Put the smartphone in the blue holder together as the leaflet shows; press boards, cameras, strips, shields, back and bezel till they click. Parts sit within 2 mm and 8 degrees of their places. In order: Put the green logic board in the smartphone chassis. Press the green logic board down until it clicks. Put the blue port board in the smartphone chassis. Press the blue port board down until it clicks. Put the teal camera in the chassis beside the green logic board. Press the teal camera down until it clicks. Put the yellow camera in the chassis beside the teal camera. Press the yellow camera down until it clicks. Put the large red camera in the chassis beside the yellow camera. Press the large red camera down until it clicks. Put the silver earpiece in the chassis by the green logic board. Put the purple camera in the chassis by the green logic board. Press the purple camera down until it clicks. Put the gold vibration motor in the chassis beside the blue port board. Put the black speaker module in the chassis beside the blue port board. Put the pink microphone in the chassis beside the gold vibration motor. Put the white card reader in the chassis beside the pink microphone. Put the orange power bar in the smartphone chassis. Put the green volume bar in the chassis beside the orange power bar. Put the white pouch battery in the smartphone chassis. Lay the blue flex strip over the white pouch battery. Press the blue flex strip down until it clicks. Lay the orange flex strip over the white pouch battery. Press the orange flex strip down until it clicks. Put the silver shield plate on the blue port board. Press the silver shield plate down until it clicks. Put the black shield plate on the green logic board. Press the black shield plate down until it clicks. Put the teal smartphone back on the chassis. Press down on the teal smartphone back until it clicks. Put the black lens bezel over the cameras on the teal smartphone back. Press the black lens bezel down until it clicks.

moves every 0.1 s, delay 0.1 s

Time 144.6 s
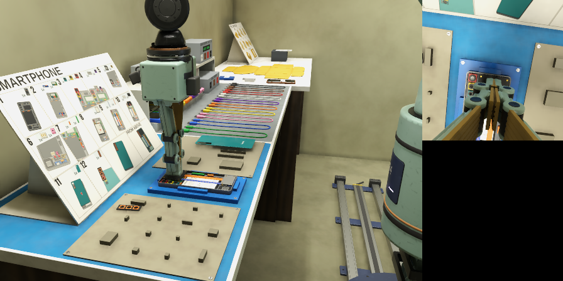C520 R482584440500600500526500596000e541398448

R501510500
R501512500
R500513500
hold
hold
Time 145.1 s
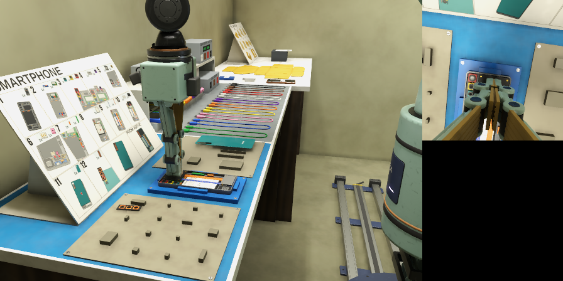C520 R482584440500600500526500596000e541398448

hold
R500505500
R501497502
R507491512
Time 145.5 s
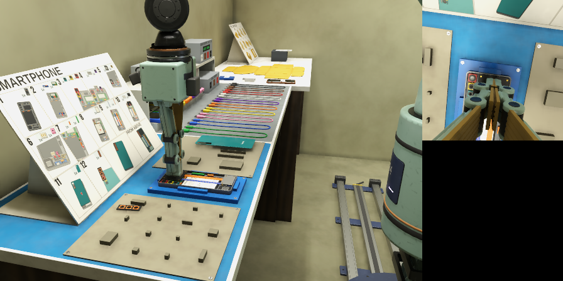C520 R482584440500600500526500596000e541398448

R513487524500500500540
R519488535500500500540
R522492542500500500540
R524496546500500499540
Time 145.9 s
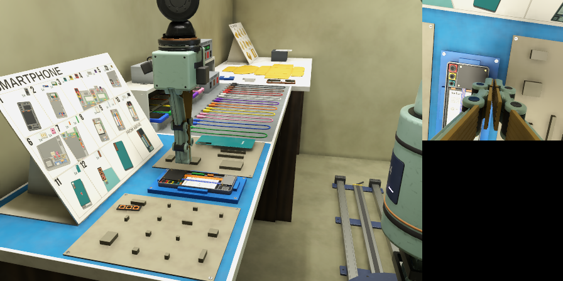C520 R488580451500600500526500597008e546393454

R524498547500500499540
R524500546501500499540
R525500546501500499540
R525502546
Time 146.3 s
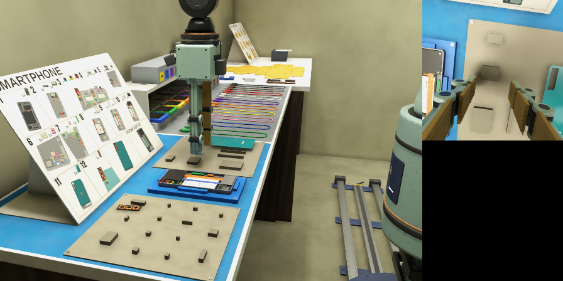C520 R498579471499600498526502596065e550389467

R524504546
R523505543
R520507539
R517509533
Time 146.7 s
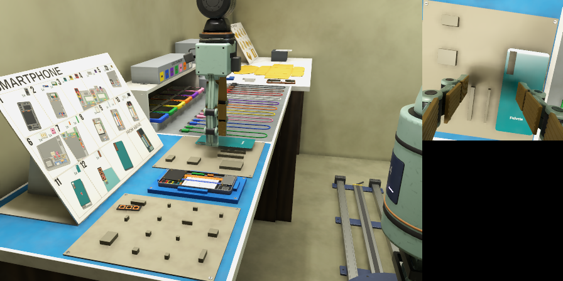C520 R508581489499600498526502596083e554388481

R514509526
R509510517
R505510510
R502507504
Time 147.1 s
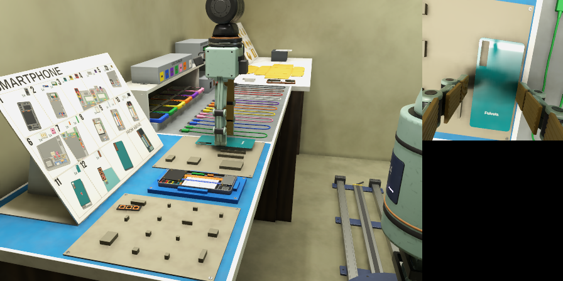C520 R513584499500600498526502596083e554389489

hold
hold
hold
hold
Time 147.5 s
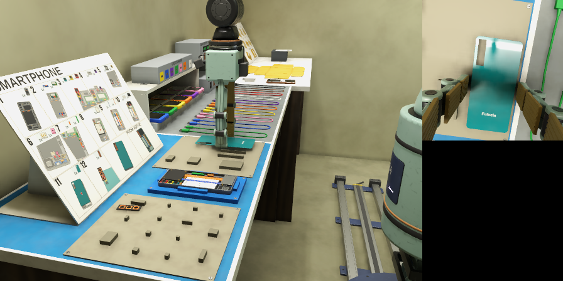C520 R513586500500600499526501596083e552390490

R499501501
R499502501
hold
R500502500
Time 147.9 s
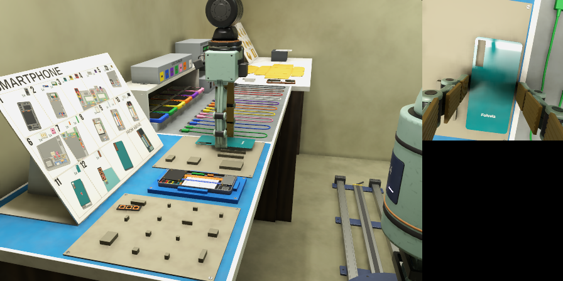C520 R513586500500600499526500596083e552391490

R500502500500500500489
hold
hold
hold
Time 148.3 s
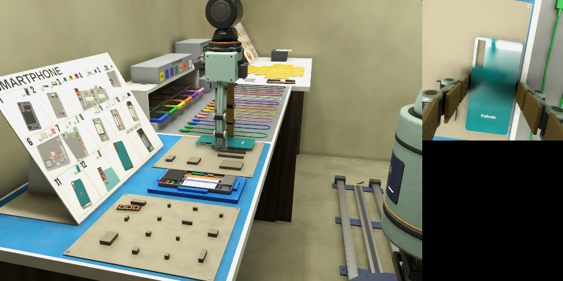C520 R513587500500600499526500596080e551391490

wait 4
R500498500
R500495499
R498490493
R496487485
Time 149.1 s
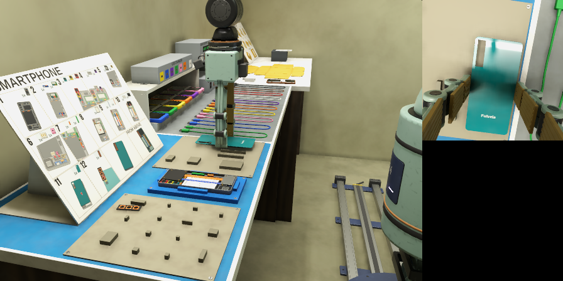C520 R513586500500600499526500596075e552390489

R493487473
R490489463
R487492455
R487493451500500500500
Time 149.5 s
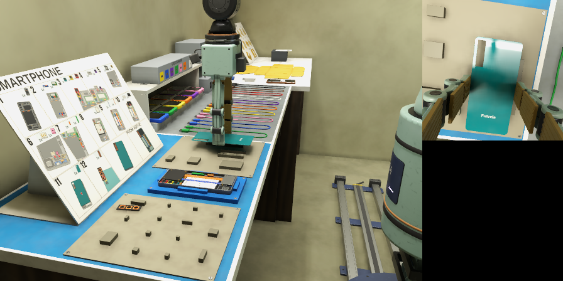C520 R510581490500600500526500596075e555387481

R486496449
R486497449
R486499449
R487500448
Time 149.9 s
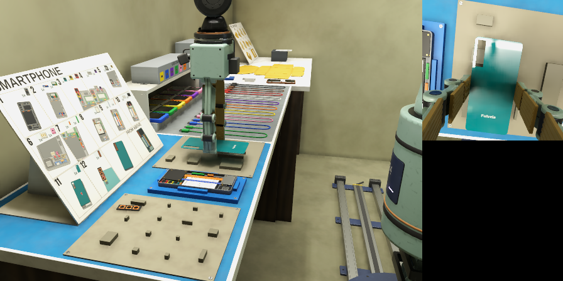C520 R504578469500600502526498596075e554387466

R486502449
R486503452
R489505457
R490506463
